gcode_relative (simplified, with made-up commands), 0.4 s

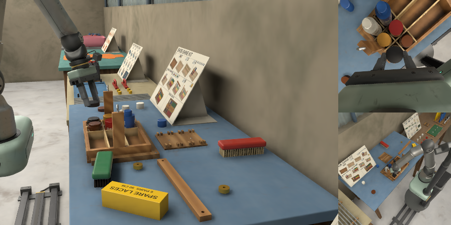R 344 191 124, 23 -18 -96, -61 -79 0, 47. Base. Camera 286 -1065 441, 26 92 -28, 96 -27 0

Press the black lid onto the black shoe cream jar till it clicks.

G91 G1 X0.7 Y-0.4 Z-17.3 A0.0 B0.0 C0.0 S37.2
